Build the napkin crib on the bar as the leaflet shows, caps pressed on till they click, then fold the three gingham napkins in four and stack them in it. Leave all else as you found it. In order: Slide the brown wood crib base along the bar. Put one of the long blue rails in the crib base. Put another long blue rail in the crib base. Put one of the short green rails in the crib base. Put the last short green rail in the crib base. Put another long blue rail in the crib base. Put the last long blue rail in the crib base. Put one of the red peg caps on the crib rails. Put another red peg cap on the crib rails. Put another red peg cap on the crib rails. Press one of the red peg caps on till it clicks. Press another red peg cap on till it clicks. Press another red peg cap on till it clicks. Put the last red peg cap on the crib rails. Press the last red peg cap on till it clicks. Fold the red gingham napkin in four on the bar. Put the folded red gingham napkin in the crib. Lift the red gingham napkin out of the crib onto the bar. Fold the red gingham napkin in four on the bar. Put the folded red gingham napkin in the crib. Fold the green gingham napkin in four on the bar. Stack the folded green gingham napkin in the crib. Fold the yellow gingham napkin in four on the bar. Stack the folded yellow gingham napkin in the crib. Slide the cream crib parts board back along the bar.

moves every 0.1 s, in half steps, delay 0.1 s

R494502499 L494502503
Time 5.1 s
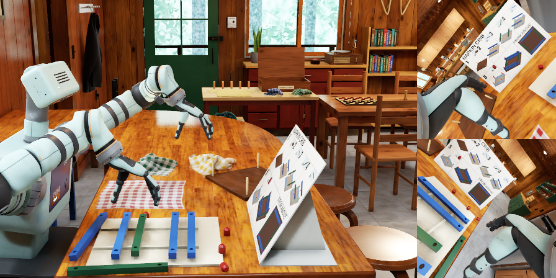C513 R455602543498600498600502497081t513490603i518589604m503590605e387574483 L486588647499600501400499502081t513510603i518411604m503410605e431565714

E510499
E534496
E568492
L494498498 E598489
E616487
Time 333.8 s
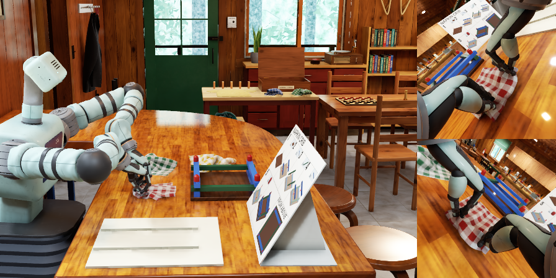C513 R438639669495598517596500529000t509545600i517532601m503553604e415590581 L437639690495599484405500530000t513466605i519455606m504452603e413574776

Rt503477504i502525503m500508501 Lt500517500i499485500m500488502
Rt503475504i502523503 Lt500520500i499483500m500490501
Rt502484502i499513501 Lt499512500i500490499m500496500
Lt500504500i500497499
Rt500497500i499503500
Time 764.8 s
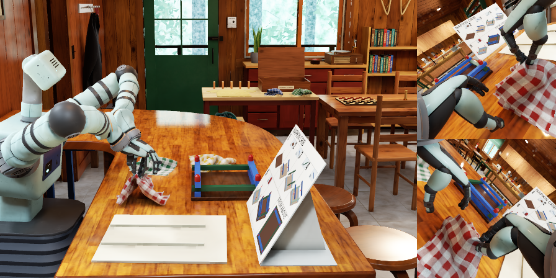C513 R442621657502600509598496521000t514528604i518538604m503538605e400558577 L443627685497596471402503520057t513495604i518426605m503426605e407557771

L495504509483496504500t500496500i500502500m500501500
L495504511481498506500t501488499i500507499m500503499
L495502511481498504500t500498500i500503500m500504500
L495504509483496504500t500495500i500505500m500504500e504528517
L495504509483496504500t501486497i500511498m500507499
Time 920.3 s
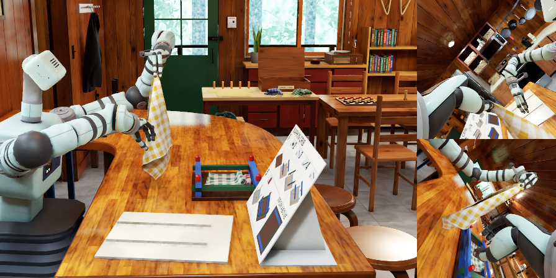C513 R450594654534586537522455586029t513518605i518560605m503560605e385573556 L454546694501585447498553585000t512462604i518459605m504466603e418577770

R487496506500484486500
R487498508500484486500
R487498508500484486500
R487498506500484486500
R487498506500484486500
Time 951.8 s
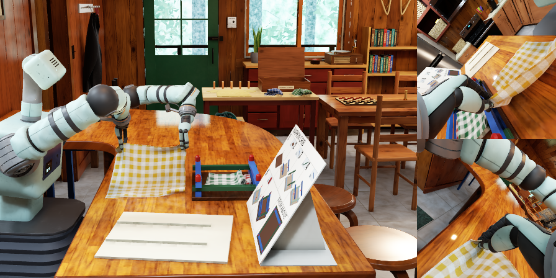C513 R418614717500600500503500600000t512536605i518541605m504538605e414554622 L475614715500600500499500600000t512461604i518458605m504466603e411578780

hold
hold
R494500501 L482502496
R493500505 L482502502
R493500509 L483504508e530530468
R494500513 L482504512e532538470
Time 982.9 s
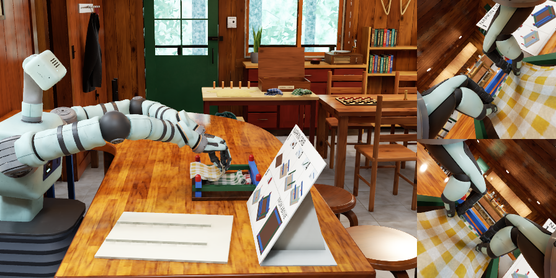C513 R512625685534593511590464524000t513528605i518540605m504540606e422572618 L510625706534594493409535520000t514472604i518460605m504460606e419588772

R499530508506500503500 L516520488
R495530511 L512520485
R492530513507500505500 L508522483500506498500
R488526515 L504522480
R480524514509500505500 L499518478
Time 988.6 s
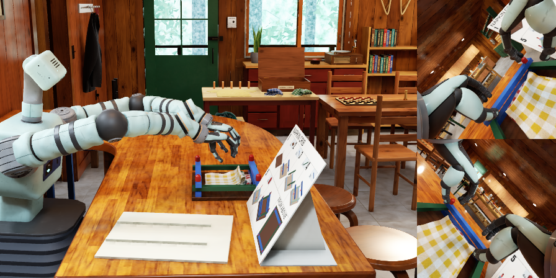C513 R512613681537592511589461524031t513518604i518561605m504561605e421570613 L517614711537593493410538521024t513479604i518442606m503442605e419585771

hold
R473510509
hold
hold
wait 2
R477512507 L482502484
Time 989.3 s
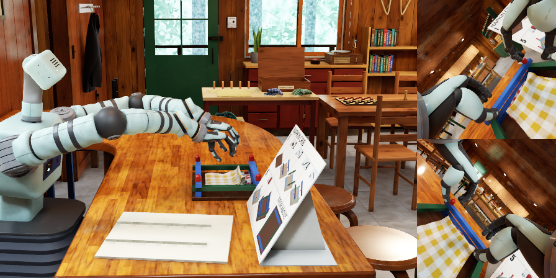C513 R511613681537592512589461524031t513518604i518561605m504561605e420568612 L516613711537593493410538521024t513479604i518442606m503442605e418584772

R479512507 L482502486
hold
hold
R477518509500498502500t500501500i500499500m500499500 L482510480500504500500t500499500i500502500m500501500
R479526509502498500500t500505500i500495500m500495500 L483518478498504498500t500495500i500506500m500505500
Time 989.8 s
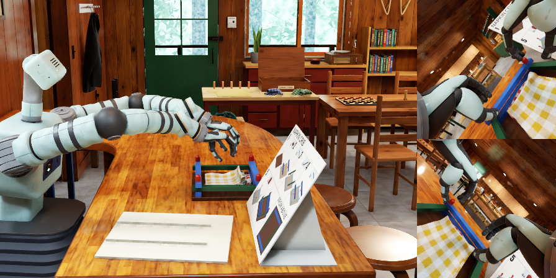C513 R512613681537592511589461524031t513518604i518561605m504561605e420568613 L517613712537593493410538521024t513479604i518442606m503443605e418584772

R483534510502498498500 L481526477498506498500i500506500
R486538512500498498500t500504500i500495500m500495500 L481530477499506496500t500495500i500506500m500505500
R486542512500498498500t500504500i500495500m500495500 L483532476499504496500t500496500i500507500m500505500
R484542512501496496500i500495500m500495500 L483534478499504496500t500496500i500506500m500505500e525534459
R482542512501496496500t500503500i500495500m500495500 L485532478499504496500t500496500i500507500m500505500e523532459
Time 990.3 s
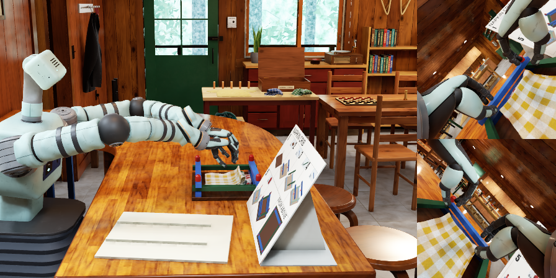C513 R515619682542590512587457523018t513524604i518554605m504554605e422573614 L517620710541591491412542520010t513473604i518451606m503449605e419588772

R482542512500496498500t500503500i500494500m500495500 L485532478498504498500t500496500i500506499m500505500e526534455
R482544514t500504500i500494500m500495500 L485532476t500495500m500505500
R480546516t500504500i500494500m500495500 L487532476500504500500t500495500m500505500
R478542515t500504500i500494500m500494500 L489528478500504500500t500495500
R476536515499494504500t500504500m500494499 L487524478500506500500t500496499i499502499m500502499
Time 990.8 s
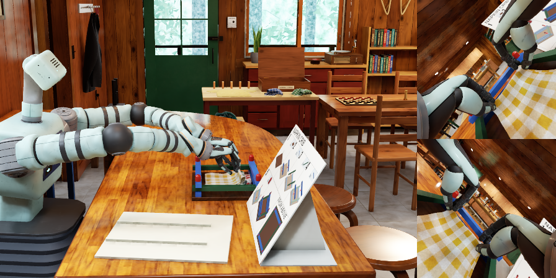C513 R519627683545588513585453522005t513528604i518546606m504547606e424580616 L519627708544589490413545519000t513467605i518457605m503457606e420593771

R472532515t500504500 L484518480t501488495i499509497m500504498
R468530512t500504500i500498499m500498500 L482514480t501486494i499511496m501505497
Rt500504500 Lt501495498i500505498m500502499
Rt500505500 Lt501498499i499503499m500501500
R462520515t500504499i500497499m500499499
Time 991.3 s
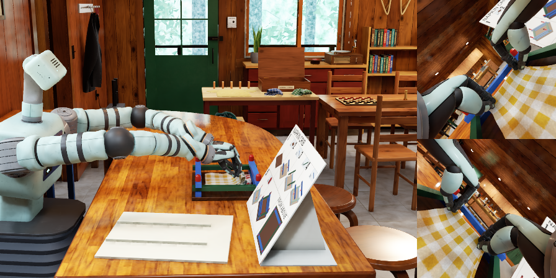C513 R521629683546588513585452523000t513533605i518543605m504542605e425583617 L520630708544589490413545520000t512464604i519458605m504459604e421596770

Rt501512495i499490497m500496498
Rt500505498i499495498m500498499 Lt500497499i499503499
R464522516t500503499i499496499m500499500 L480506479
R466522516501496508500 L482506480
R468524516 L483506478
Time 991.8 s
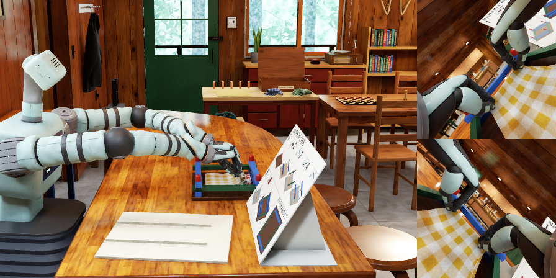C513 R521629683546588513585452523000t512535604i517542606m504541605e425583617 L520630708544589490413545520000t512465604i518458605m503460605e421596770

R468522516 L485508476
R468522514503496506500i500497499 L485508476i500504499
R468524514505496509500 L485508478500508502500t502487495i499510496m501504498
R468524516505496509500 L483508476t503477489i498517492m501507496
R468524516t501508497i499493497m500497499 L481508473t504473486i497519490m501508495
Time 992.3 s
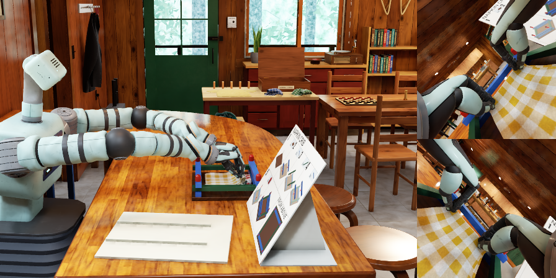C513 R523630683545588513585453523000t512534604i518542605m504541605e425584620 L523631708544589490413545520000t512464604i518459605m504460605e422596768

R466524516507498509500t502518492i498486494m500494497 L481508473
R464522516t504527486i498480490m501491495 L481510471
R464524514509500509500 L479512471
R464524514m502492495 L477512471499508504500t505478488
R462524513 L476512469
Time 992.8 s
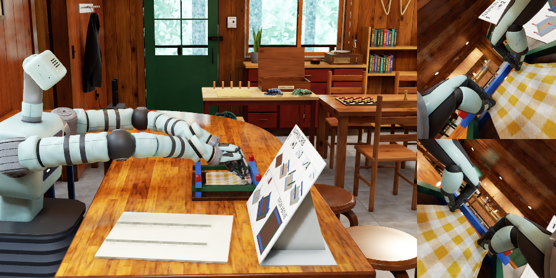C513 R526631683545589513586454523000t510539603i517536603m502539604e425586623 L525632708544589490413545519000t511459602i518463604m502461604e422597766

R460522513 L476514467500510502500m502508496
R460522511511500507500t506523488 L474516468
R461520509 L472514468t505478488
R461518507 L472514466
R459516507511504507500i498485491m502491495 L472512464m499509495
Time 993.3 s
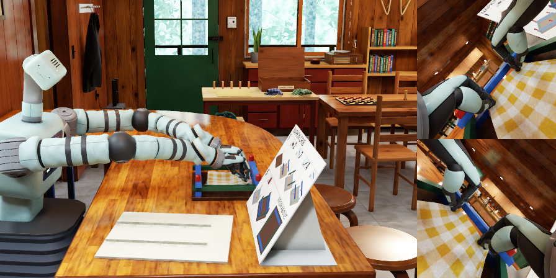C513 R528634683544589513585454524000t510540603i517536603m502539604e425589625 L527634708544589490413545519000t512460603i518463604m505460605e423598764

R459514505 L470510466
L468510466
hold
hold
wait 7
R457512505 L464510463
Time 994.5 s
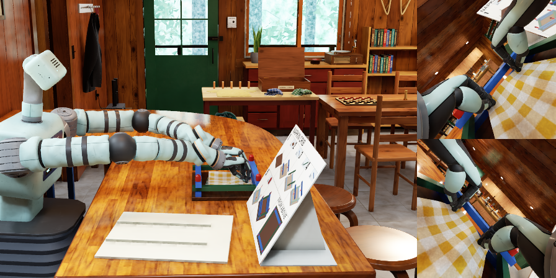C513 R529635683544589512586454524000t511540603i517537603m504540605e425590626 L528634708544589490413545519000t511459602i518463604m503460605e423599764

R457516503 L466514463
R458516501512504503500 L468516464499512504500
R458516501512504502500 L468516464
hold
hold
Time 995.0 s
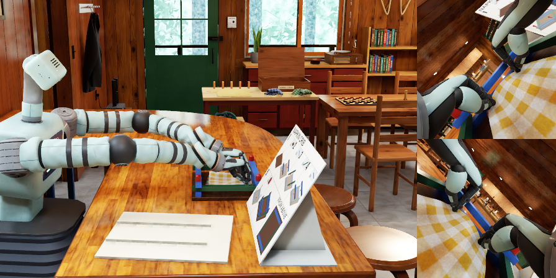C513 R529636683546588513585453524000t511540603i517537604m504540605e425591626 L528636707544589490413545520000t511459602i518463604m503460605e424600763

hold
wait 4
R453504502 L464502465
R451494504 L464492465
R451486508511502507500 L462482465
R446484511511500509500 L462476465
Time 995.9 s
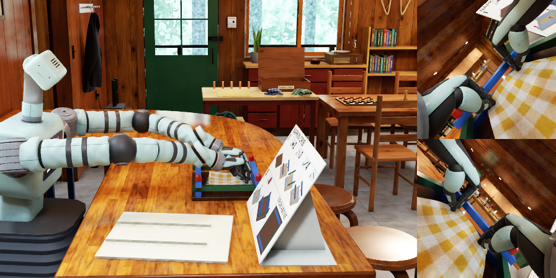C513 R529634683546588513585452523000t511540603i517537603m504540605e425590625 L528635708544589490413545520000t511459602i518463604m503460605e423599763

R442484513 L462476467501508504500
R440484515509500511500 L460476467
R437488516508498513500e499506526 L458476468
R433492518508498513500t503513494i499494497m500497497e499504524 L455478472499510504500t502497499i499501499m500501499
R434492516506500513500t502507497i500498499m499499499e497506520 L452478478501508506500t501500500i500499501m500500499
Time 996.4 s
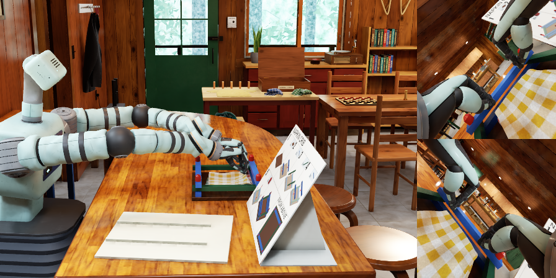C513 R526626682545589512585454524000t511540603i517537603m504540605e425582622 L527626708543590490413544520000t511459602i518463604m503460605e423594765

R434496514506498513500t501502499i501501501m499500500 L452478478501508506500t501499499i501500500m500500499
R436494512506498513500t500498500i501502501m499501501 L454482480503508506500t501502499i501500500m500500501
R438494510504500513500t500496501i501502501 L456480480503508506500t500502500i501500500m500500501
R440494511502498512500t500497500 L456480482501508506500
R442494509503498510500 L456482484501508506500e514496470
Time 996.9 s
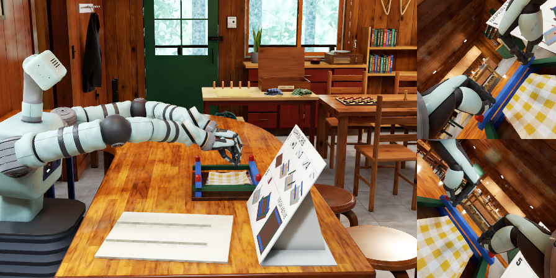C513 R519618681541590511587457524000t511538603i519541605m503542606e422574617 L522619710540591492411541520000t511461602i519460605m503459605e421588769

R446494509503498510500t500499500 L460482485501506506500e514498468
R453496508i501500500 L464484483t499501500e519500462
R459500509501498506500 L470490484501506504500e519508462
R465506508 L472496482i500499500m499499500
R471512508501498506500
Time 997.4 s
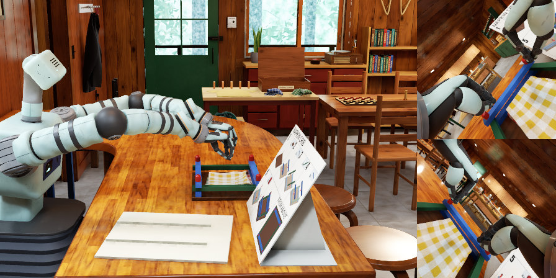C513 R513613681538592511589460524000t511538602i520540605m503542606e420568613 L517613712537593491410538520000t511461602i520460605m503459605e418583771

R473512509 Li501499500
hold
L480504483t499502500
Rt500500499i500501500
hold
R475512505t500499500
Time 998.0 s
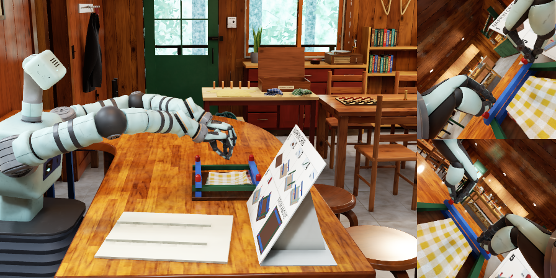C513 R512613681537592511589461524000t511538602i520540605m503542606e420567613 L517613712536593491409537520000t511461602i520459605m502459605e418583772

R469512494499494504500t500495501i501505502m499504500 L475502489502504502500t499510502i501493502m499492502
R462510479499488506500t499487501i501514503m499510501 L468500496t499526503i501477504m499477503
R454506462499482508500t500482501i502519503m499513501 L462496501501504504500t498533502i501468502m499468501
R449504453499480510500i500516501m500514500 L457494505503504506500t500529500i500473500m501477500
R448504449499480510500i500512499m501509499 L455494506t501517499i498484498m502487498
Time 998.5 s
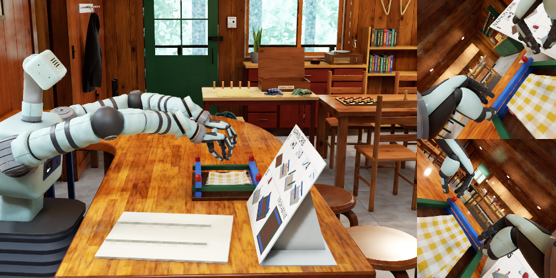C513 R509613675535593512588463531009t510527603i520548607m502550607e419566605 L514612714535593492409536520029t510481605i522439608m501439608e416582774

R448504447499480510500t501497501 L456494511501504504500i497493498m502493498
R450502447499480510500i499504499 L458494513501502506500t502502500m501496499
R452502448499478508500t501500501 L460494515501502506500i498500499
R454500448497478508500i498500500m501500500 L464494518501502506500
R454500448497480508500t501501500 L464494518501502506500
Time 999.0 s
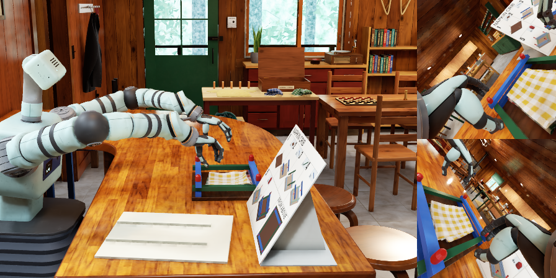C513 R499612660527595515581469550028t511519604i519560606m503559606e412566586 L506610720531595493408532520061t511498604i519424606m503424606e411579782

R456502448497478508500t501501500i499499499 L464492518501500506500
R460502451495476505500t501501500e510548485 L464492518501500504500t501500501i499500500m501500500
R461506455493476505500 L464494516501500504500
R463510459493478505500 L464496518501500504500m501500499
R465512459493478505500 L462496515501500504500
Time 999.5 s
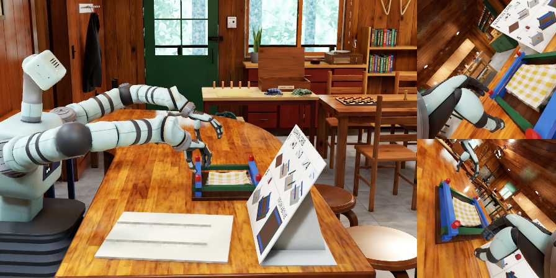C513 R490612645518597516570476567026t512520604i518558605m504559606e404571572 L497608726527596494406528521061t512498605i518424606m503424606e405577788

R467512460493476505500 L460496513
R467512460494476503500 L462496513499500504500e511500489
R467512460494478503500 L462498513e513504490
R467512460494478503500 L460498513501500504500e515508490
R467512462493476505500 L460498513501500504500
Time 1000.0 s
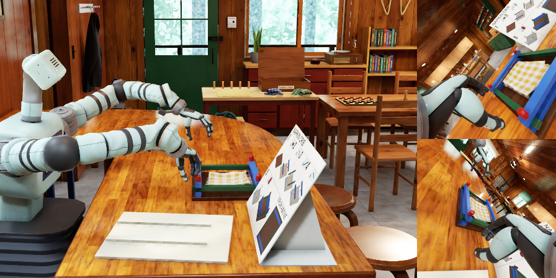C513 R483615633512598514556482581026t512520604i518558605m504559606e399577564 L488607730525597494406525521061t513497605i517424606m504424605e397574793

R467512462493476505500 L462496513499500504500
R467512462494476503500 L462496513499500504500
R467512462494476503500 L460496513501500504500
R467512462493476505500 L460496513
R467514462493478505500 L462498513499500504500
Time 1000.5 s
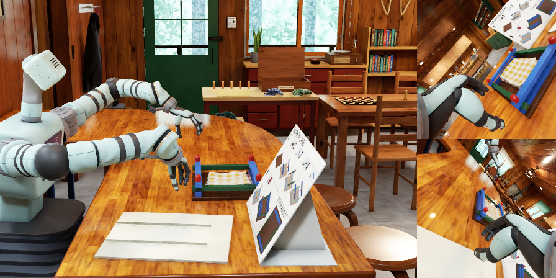C513 R475618621506599511538488592026t512520604i518559605m504559606e395581560 L478606734522598495405522521061t513497605i517424606m504424605e390573797

R468518464494478503500 L462498513499500504500
R472532470494476503500 L462496513501500504500
R474544479492476503500 L462496513
R480548485492480501500 L466498512
R483544492494484501500 L471498508500500502500
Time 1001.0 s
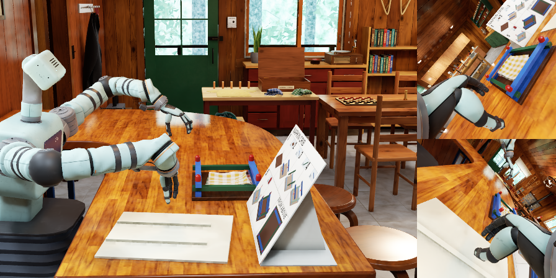C513 R469625610501600505518495598026t512520604i518559605m504559606e393584558 L469606737519598496404519521061t513497605i517424606m504424605e382572801

R484534496496486501500 L477498507
R486522498 L483498506500500502500
R490510501500496500500
R492504503
hold
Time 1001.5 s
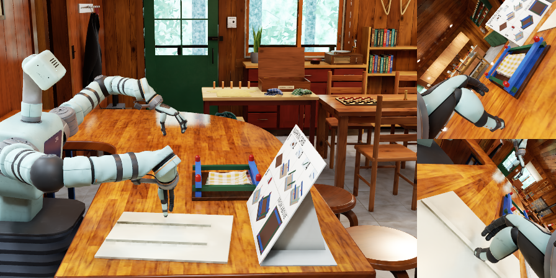C513 R468633608500600502509498600026t512520604i518559605m504559606e393588557 L464606739518598496404518521061t513497605i517424606m504424605e378572803

hold
hold
hold
R496500503 L494498501
hold
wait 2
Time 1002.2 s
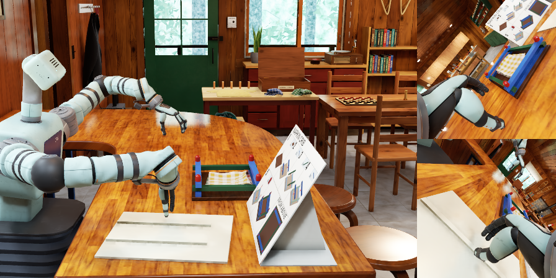C513 R468633608500600502509498600026t512520604i518559605m504559606e394588558 L464605739517598496404518521061t513497605i517424606m504424605e378572803

R492502503
R492504503
R492506503
R491510505
R491510505
R491510505
R492510503
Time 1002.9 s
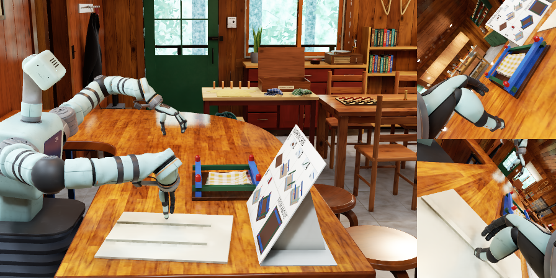C513 R468634608500600502509498600026t512520604i518559605m504559606e394589558 L464605739517598496404518521061t513497605i517424606m504424605e378572803

R492510503
R491510505498498500500
R491510505
R491510505
R491510505
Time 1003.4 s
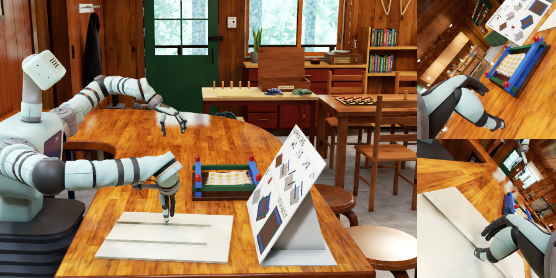C513 R468637608500600501509499600026t512520604i518559605m504559606e394590558 L464605739517598496404518521061t513497605i517424606m504424605e378572803

R491510505
R492510503
R492510503
R491510505
R491508505
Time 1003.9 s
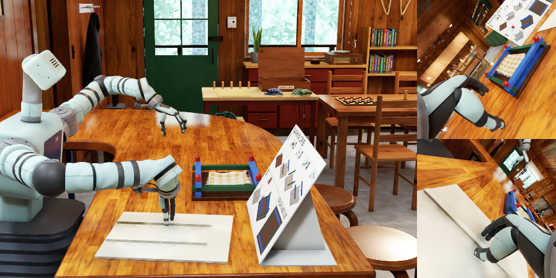C513 R468639607500600501509499600026t512520604i518559605m504559606e394591558 L464605739517598496404518521061t513497605i517424606m504424605e378572803

R491508505
R491508505
hold
hold
hold
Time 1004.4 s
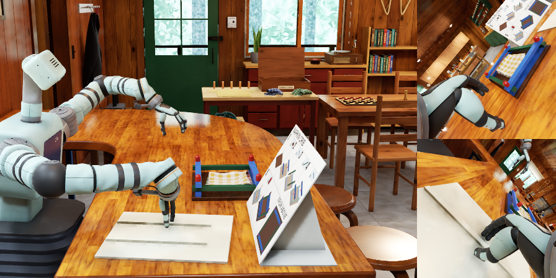C513 R468641608500600501509499600026t512520604i518559605m504559605e394591558 L464605739517598496404518521061t513497605i517424606m504424605e378572803

Rt501504500i500495500m500494500
R491502505498498498500
Ri500495500m500494500
Rt500504500i500495500m500494500
Ri500495500m500494500
Rt500503500i500495500m500494500
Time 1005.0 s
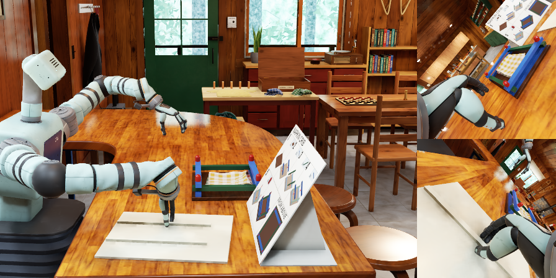C513 R468641608501600500509500600014t513525604i518552605m504551606e394591558 L464606739517598496404518521061t513497605i517424606m504424605e378572803

Rt500504500i500495500m500494500
Rt500504500i500495500m500500499
Rt500504500i500494500m500500499
Rt500501499i500498499m500498499
Rt501508497i499494497m500495499
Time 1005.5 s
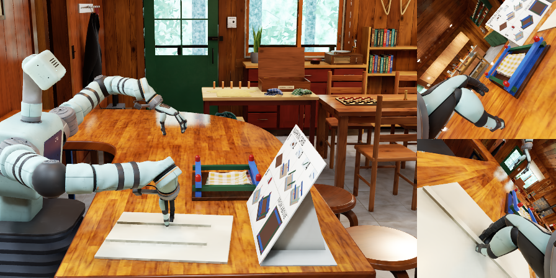C513 R468641608501600500509500600007t513527605i518547606m503548605e394591558 L464605739517598496404518521061t513497605i517424606m504424605e378572803

Rt501516494i499490495m500492498
Rt502521492i499487494m500492497
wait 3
R490502501
R488502500500498500500
R486502498500496500500
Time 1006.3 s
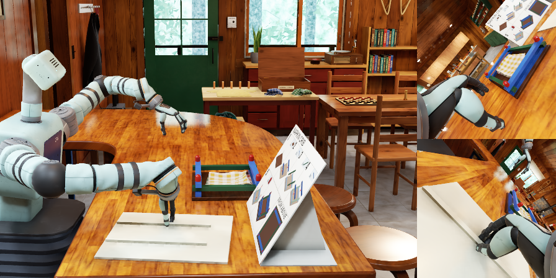C513 R468641607501600500509500600005t513528604i520545605m503546605e394591557 L464605739517598496404518521061t513497605i517424606m504424605e378572803

R484502496500494500500
R485502494
R483502494500496500500
R483502494500496500500
R485502494500496500500
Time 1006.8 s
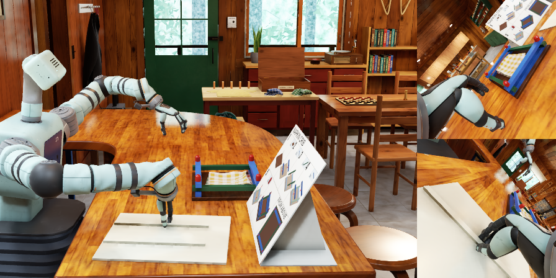C513 R466641606500600500506500600004t513528604i520545605m503546605e393591556 L464606740517598496404518521061t513497605i517424606m504424605e378572803

R485502494500494500500
R485502494
R485502494500496500500
R483502494500496500500
R483502494500496500500
